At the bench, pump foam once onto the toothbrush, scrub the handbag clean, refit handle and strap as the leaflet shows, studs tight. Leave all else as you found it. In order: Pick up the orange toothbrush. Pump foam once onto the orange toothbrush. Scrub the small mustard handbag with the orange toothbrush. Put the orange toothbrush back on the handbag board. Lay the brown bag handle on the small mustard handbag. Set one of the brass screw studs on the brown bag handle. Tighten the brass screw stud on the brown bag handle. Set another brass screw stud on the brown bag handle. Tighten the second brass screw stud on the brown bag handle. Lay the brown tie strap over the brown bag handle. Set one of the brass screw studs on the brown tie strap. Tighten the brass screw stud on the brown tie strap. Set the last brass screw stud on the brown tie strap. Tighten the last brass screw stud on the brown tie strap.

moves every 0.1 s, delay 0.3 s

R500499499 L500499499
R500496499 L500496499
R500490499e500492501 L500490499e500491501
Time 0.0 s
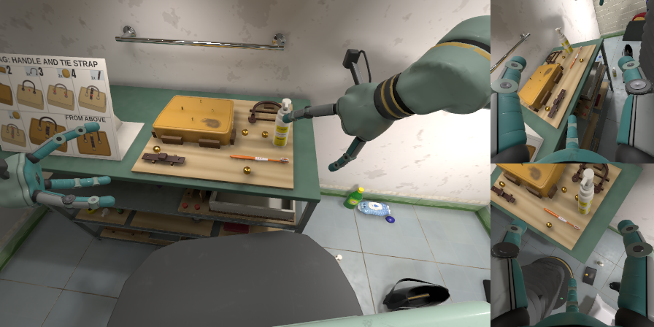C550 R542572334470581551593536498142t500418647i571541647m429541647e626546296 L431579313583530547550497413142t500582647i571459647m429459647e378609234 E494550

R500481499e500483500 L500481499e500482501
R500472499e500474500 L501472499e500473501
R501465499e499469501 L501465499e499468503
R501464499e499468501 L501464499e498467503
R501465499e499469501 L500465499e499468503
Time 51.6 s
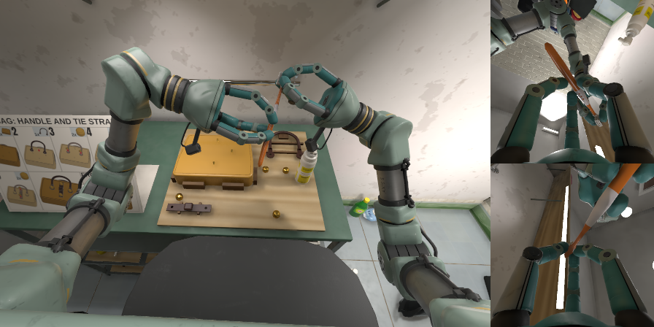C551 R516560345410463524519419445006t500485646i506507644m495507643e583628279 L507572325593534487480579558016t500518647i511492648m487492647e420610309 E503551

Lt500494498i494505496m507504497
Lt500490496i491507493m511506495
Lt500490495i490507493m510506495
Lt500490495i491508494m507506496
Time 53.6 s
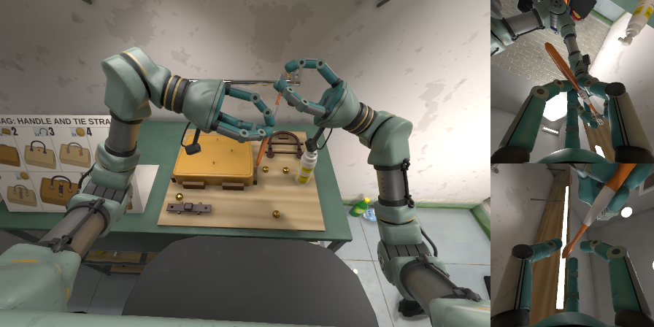C551 R516560345410463524519419445033t500473647i519513646m481513646e583628279 L507572325593534487480579558008t500518647i506495646m492495645e420610309 E503551

Rm499500500
hold
R506501497
R517505494
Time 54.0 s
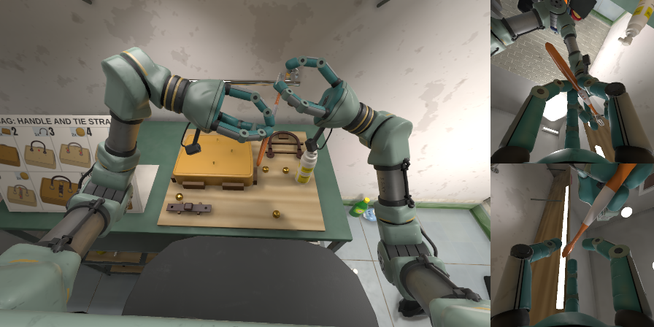C551 R516560345410463524519419445037t500473647i523513646m477513646e583628279 L507572325593534487480579558008t500518647i506495646m491495645e420610309 E503551

R533506491 L499502500502501503500i497509496m501506498
R547502487 L497508501506502507500
R558492485500500498500 L498520504512505514500
R564483484499501495500 L503536506518508522500e500483512
R562481487497503486500 L509549507523512528500e509481516
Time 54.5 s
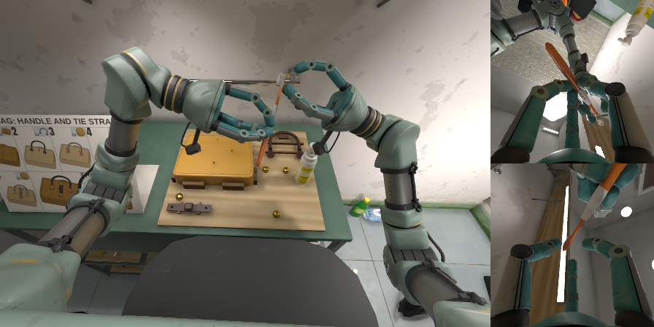C551 R522562344410463524519418445037t500473647i523513646m477513646e586628277 L507573325593535487479578559008t500519647i506495646m491496645e420610309 E503551

R555488491494506475500 L514557508525516532500e517479519
R546497495492509465500 L515560507525519534500e523479519
R538505498491511460500e570425486 L515561508523521535500e528479519
R533509499491513457500e559422486 L515561508521522535500e534481518
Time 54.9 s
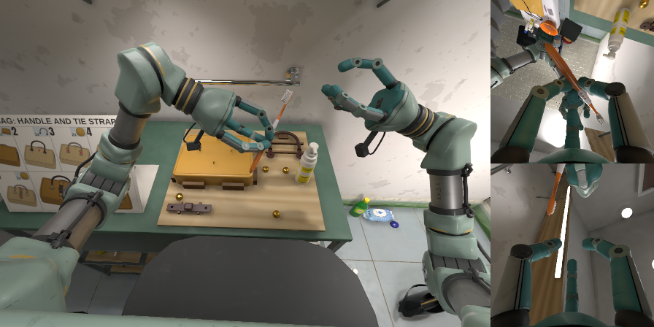C551 R544558339407474527508415447037t500473647i523513646m477513646e607618270 L508587328578561488469555577008t500519647i506495646m491496645e420603314 E503551

R530511500491515457500e547424489 L515561508518524535500e540483516
R529512500491517457500 L515562508516525535500e546485513
R529512500492518458500 L515562507514526535500e552489509
R529513500494519458500 L514563506511525532500
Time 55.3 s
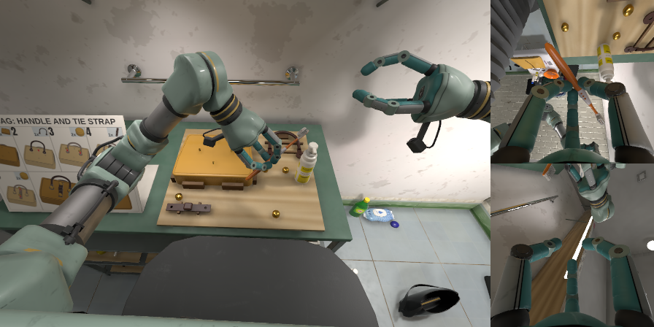C551 R557559341410519538464417457037t500473647i523513646m477513646e631591268 L515605331547588491473524593008t500519647i506496646m491496645e432594319 E503551

R529513500495519458500 L511562505507521527500
R528513500497520459500 L508560504505515519500e534514492
R527512500498521460500 L504557502503509511500e522525486
R524511501500520464500 L501551500e513531482
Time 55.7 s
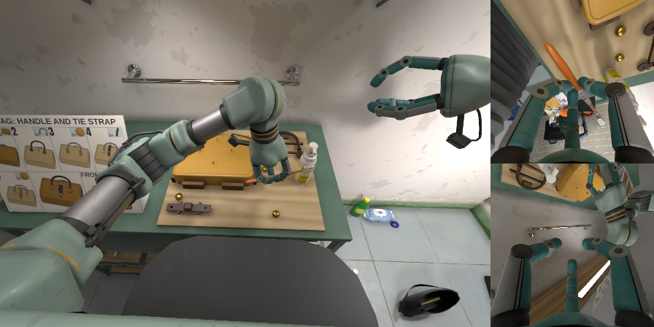C551 R567565342437559550424441474037t500473647i523513646m477513646e638571266 L518626334511599495495506600008t500519647i506495646m491496645e448592321 E503551

R519509501501517469500 L499545499501502502500e509534479
R513505500501512478500 L499533498e507528482
R507502499 L499519498
R503500499
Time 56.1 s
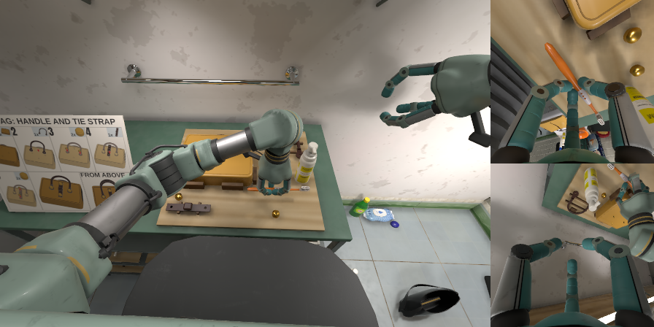C551 R577570343477577559403476493037t500473647i523513646m477513646e637561272 L519643335501600496503504600008t500519647i506496646m491496645e453600316 E503551

hold
L499499499
hold
hold
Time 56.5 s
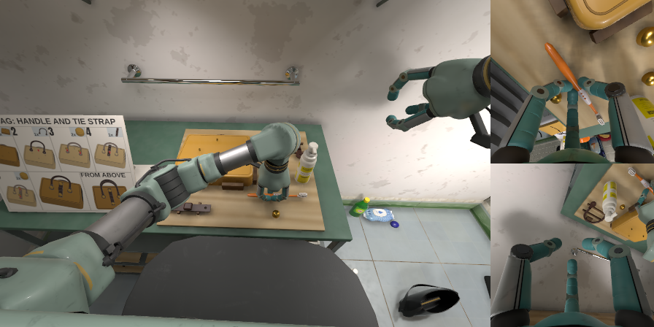C551 R580571343489579561401487499037t500473647i523513646m477513646e637560274 L519648335500600497503503600008t500519647i506496646m491496645e455605313 E503551

hold
R498498499
L499498500
hold
R498498499
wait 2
L499500498499500500500
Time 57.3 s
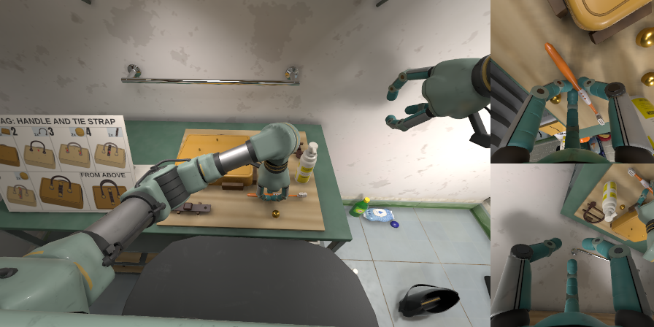C551 R579571343489579561401487499037t500473647i523513646m477513646e636559275 L519648335500600497503503600008t500519647i506495646m491496645e454605313 E503551

L499502498498501499500
L498504498496501499500
L498506498496502499500
L498506498496502499500
L499506498
L499506499
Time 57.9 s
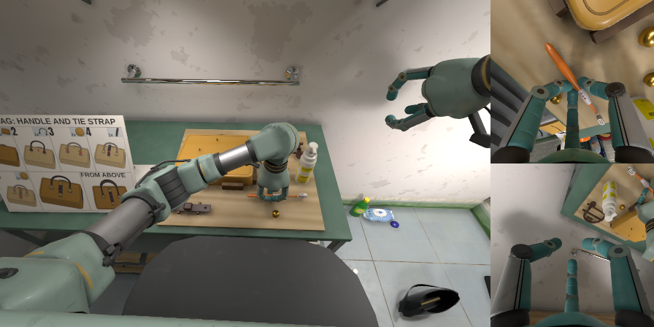C551 R579571343489579561401487499037t500473647i523513646m477513646e636559275 L519649335501600495504505600008t500519647i506495646m491496645e454605313 E503551

L499506499499500500500
L499498499500500500500
L499498498
hold
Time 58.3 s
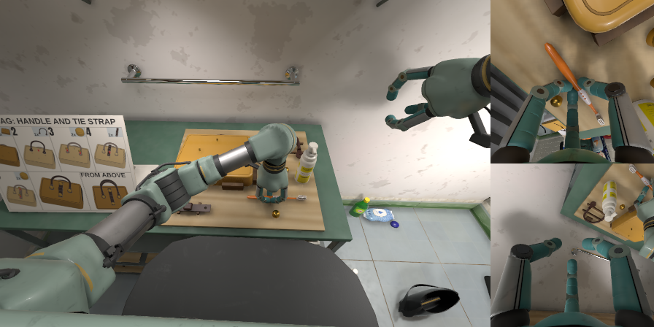C551 R579571343489579561401487499037t500473647i523513646m477513646e636559275 L519651335501600491506509599008t500518646i506495646m491496645e455606312 E503551

hold
hold
hold
L499498499499500500500t500493497i498505498m501504499
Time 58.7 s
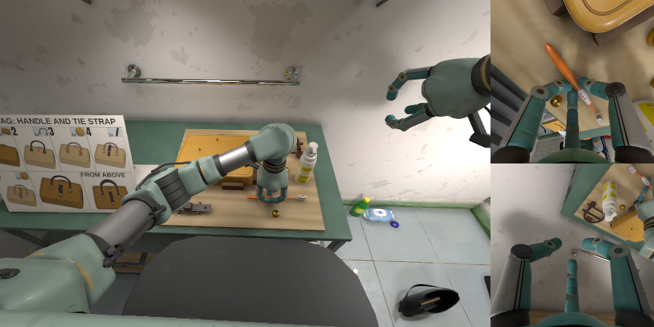C551 R579571343489579561401487499037t500473647i523513646m477513646e636560275 L519651335501600491505509599008t500518646i506495646m491495645e455606313 E503551

Lt500499500i500501500m500501500
Lt500501500i501499500m499499500
Lt500502500i503499500m498499500
Lt500504500i504499500m496498500
